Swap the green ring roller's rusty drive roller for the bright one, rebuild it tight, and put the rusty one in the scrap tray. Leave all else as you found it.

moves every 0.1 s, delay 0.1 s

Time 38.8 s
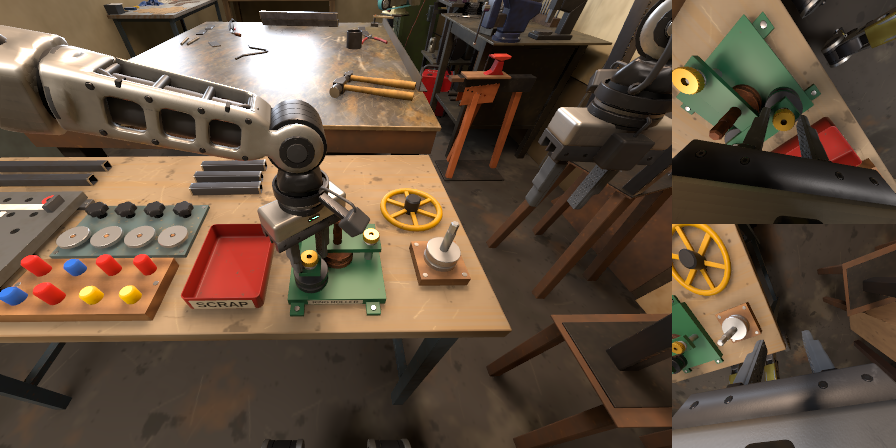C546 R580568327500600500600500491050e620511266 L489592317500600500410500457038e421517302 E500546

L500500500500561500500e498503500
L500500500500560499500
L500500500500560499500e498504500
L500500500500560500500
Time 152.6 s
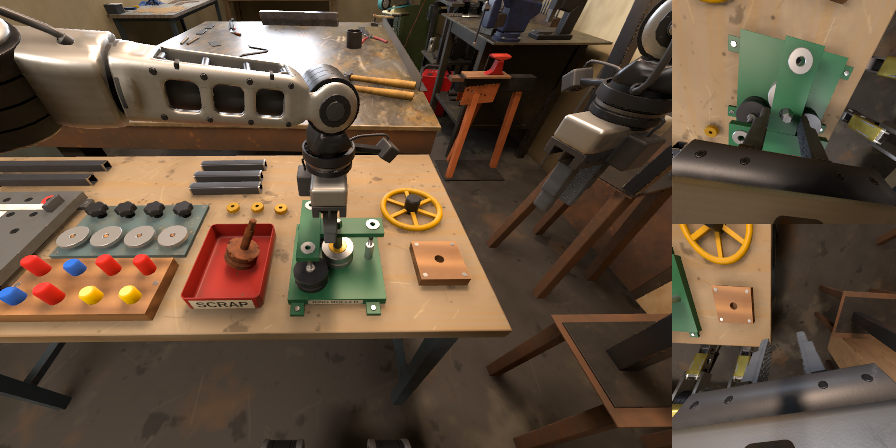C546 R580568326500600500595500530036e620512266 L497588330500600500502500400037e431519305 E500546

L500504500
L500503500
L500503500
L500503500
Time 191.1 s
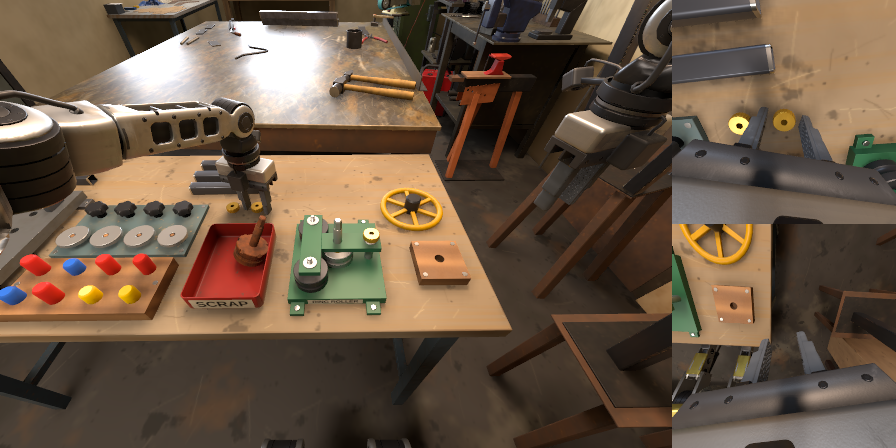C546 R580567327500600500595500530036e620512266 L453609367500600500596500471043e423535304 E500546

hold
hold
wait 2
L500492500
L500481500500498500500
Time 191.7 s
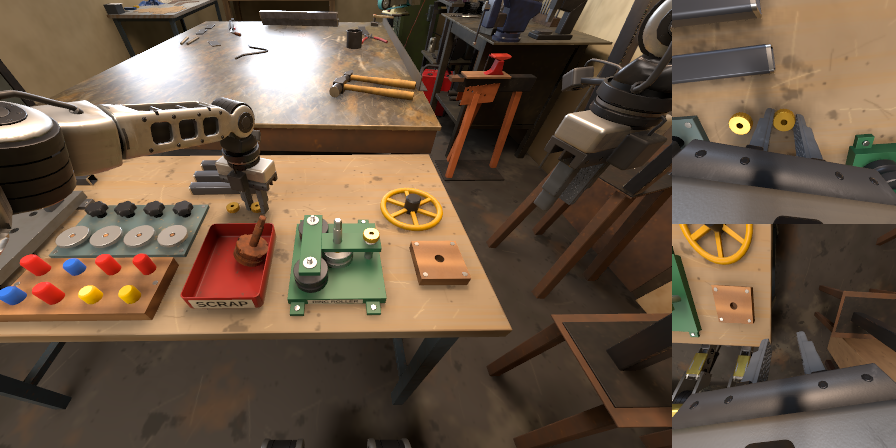C546 R580567327500600500595500530036e620512266 L453609367500600500596500471028e423535304 E500546

L500463500500490500500
L501451499500479500500e495473498
L505450496500467500500e497471498
L512458491500459500500e498475497
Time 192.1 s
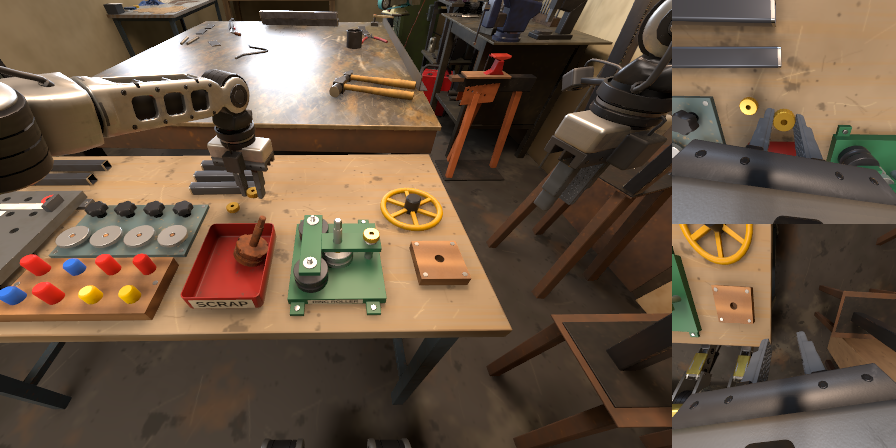C546 R580568327500600500595500530036e620512266 L454593367500600500600500493028e421525303 E500546

L522471484499455500500e501478497
L531482478499454500500e502480496
L541492471500454500500
L548498466500454500500
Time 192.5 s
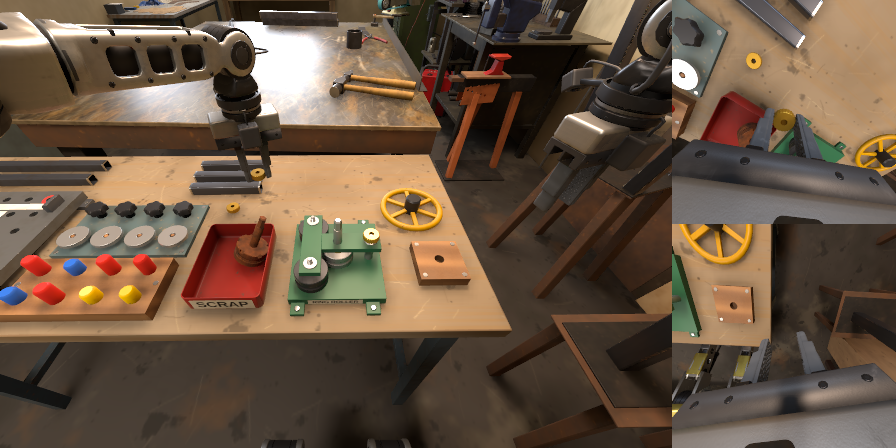C546 R580568327500600500595500530036e620512266 L464582359499600500583500556028e422516302 E500546

L550502465500453499500
L546505467500453499500e518489502
L533510475500453500500e517491502
L520515485499455500500e513497502
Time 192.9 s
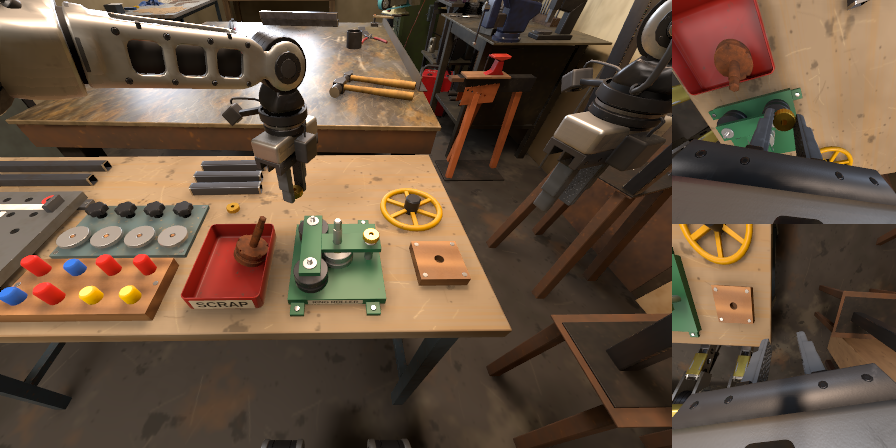C546 R580568326500600500595500530036e620512266 L485583345500600500529500596028e429512303 E500546

L510514494499464499500
L504509498500474499500
L500504499500486500500
hold
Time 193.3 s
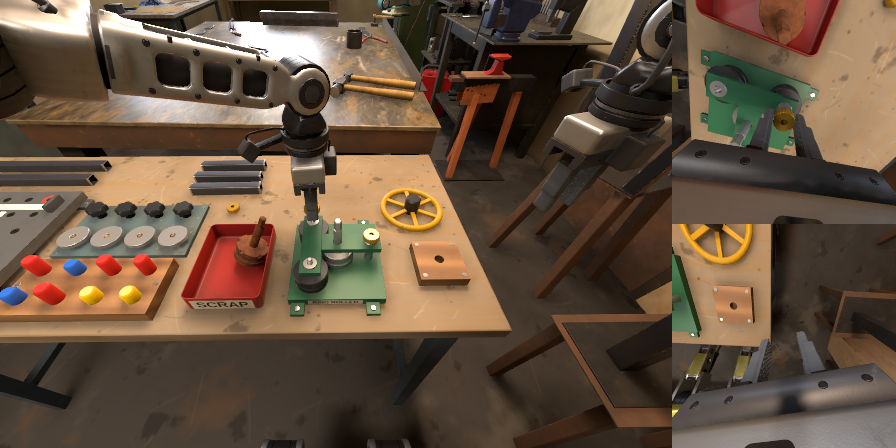C546 R580568326500600500595500530036e620512266 L489588342500600500482500598028e431512303 E500546

hold
hold
L501504501500499500500
L501508501500498500500
L501508501500497500500
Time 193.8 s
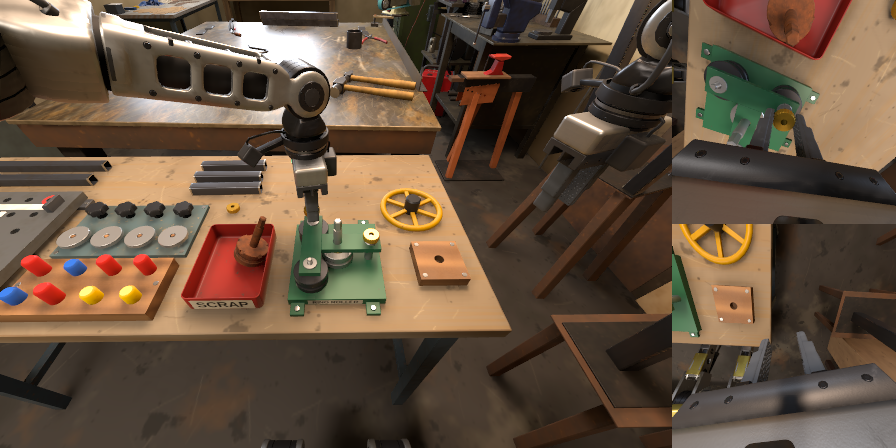C546 R580568327500600500595500530036e620512266 L489589342500600499479501598028e431513304 E500546

L500506500501501500500
L500504500501523500500
L500502500500546500500e498506501
L500501500499557500500
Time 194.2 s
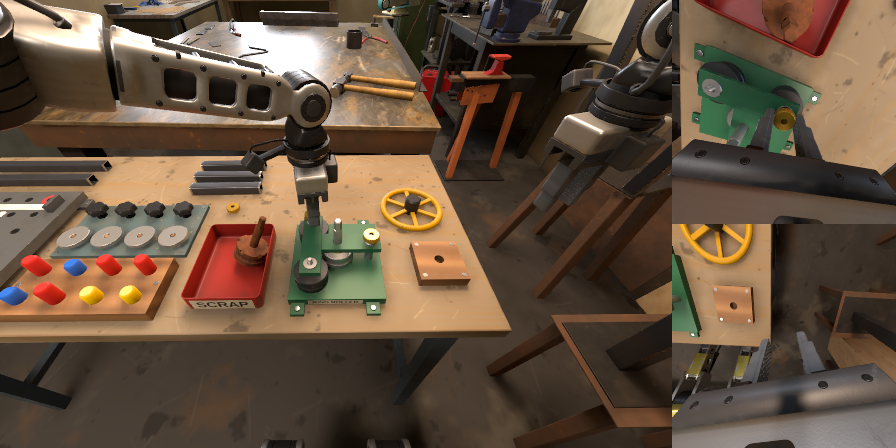C546 R580568327500600500595500530036e620512266 L489592342500600500501500600027e431515304 E500546

L500501501500559500500e498507501
L500501501500559500500
L500501501500559500500
L500501501500559500500e498506501
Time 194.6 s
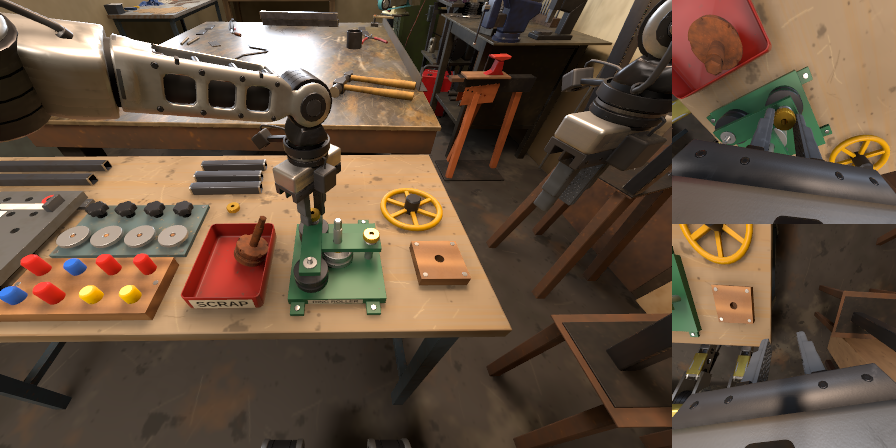C546 R580568327500600500595500530036e620512266 L489591342500600500577500564027e429518304 E500546

L500501502500559500500
L500501502500559500500
L500501502500559500500e500505501
L501501502500559500500
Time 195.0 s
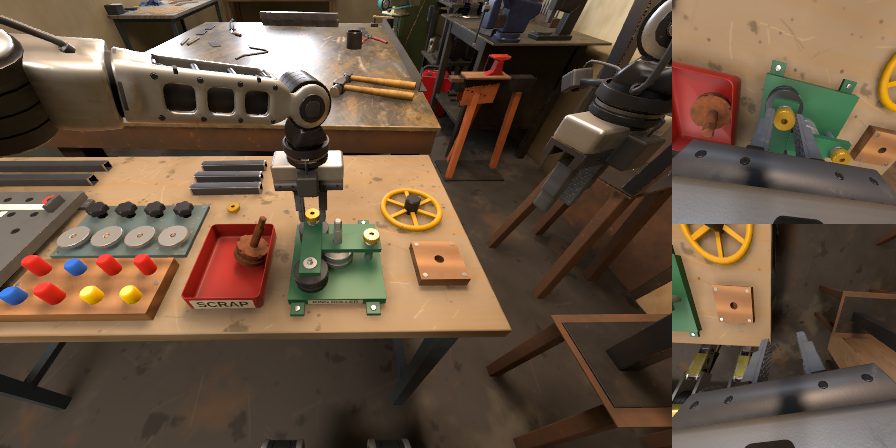C546 R580568327500600500595500530036e620512267 L489592342500600500598500482027e429521305 E500546

L501501502500559500500
L501501502500559500500e499504500
L501501502500559500500
L501501501500559500500
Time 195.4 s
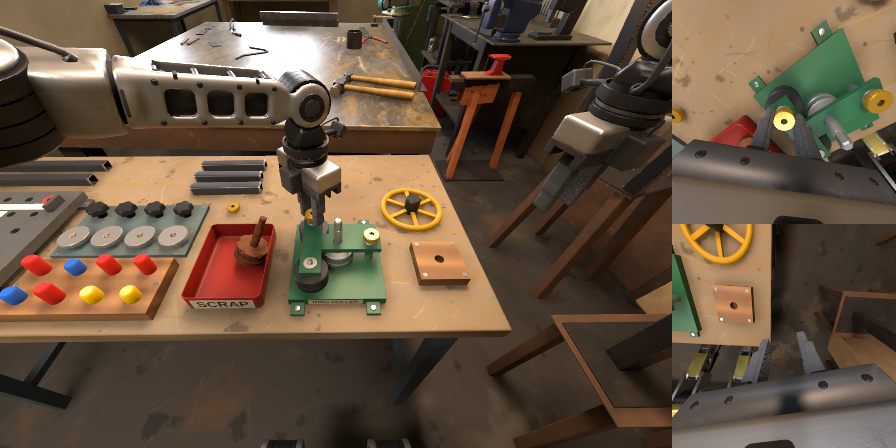C546 R580568327500600500595500530036e620512266 L488592342499600500549500413027e428523305 E500546

L502501501500559499500e499503500
L502501501500559499500
L502501501500559499500
L502501500500559499500e499504500
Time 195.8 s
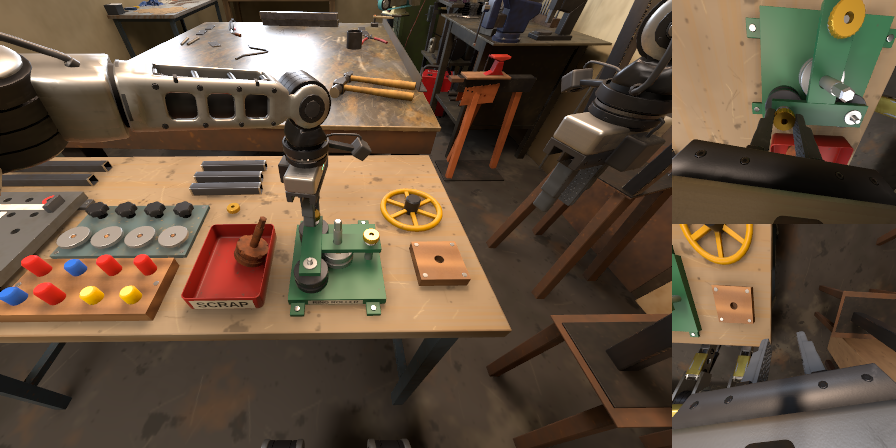C546 R580568327500600500595500530036e620512266 L488592342499600500464500407027e428525305 E500546

L502501500500559499500
L501501500500559499500
L501501500500559499500e499502500
L501501500500559500500
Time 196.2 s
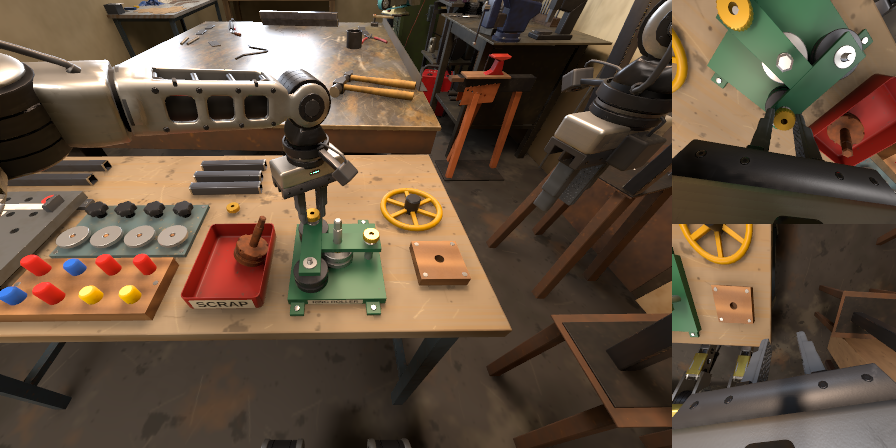C546 R580568326500600500595500530036e620512266 L488591342500600500405500467027e427526305 E500546

L501501499500559500500
L501501499500559500500e499503500
L500501499500556500500
L500501499499535500500
